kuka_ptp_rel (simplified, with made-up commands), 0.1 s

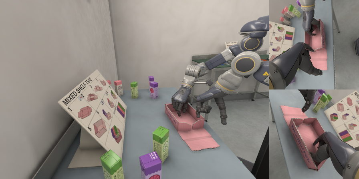R joints 29 54 -77 88 45 -62 13, 530 -18 897, 1 1 -100, 77 64 1, 18, tips 15 24 124, 15 70 125, 7 43 74, -10 40 66, -21 39 60. L joints 44 61 -68 100 61 -88 -15, 485 153 976, -1 24 -97, -56 80 21, 57, tips 15 3 125, 15 -94 125, 6 -43 75, -10 -40 66, -22 -39 59. Torso joints 602. Base. Camera 774 584 1293, 1 -93 -37, -100 2 -7

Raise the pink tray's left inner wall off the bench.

R: GRIP(18.2)
L: PTP_REL {A1 1.72, A2 -1.46, A3 1.84, A4 -4.99, A5 5.89, A6 1.35, A7 -10.87}
L: GRIP(40.6)
L: SET_thumb({thumb_x 0.0, thumb_y -3.0, thumb_z -4.3})
L: SET_index({index_x 0.3, index_y 5.0, index_z -6.8})
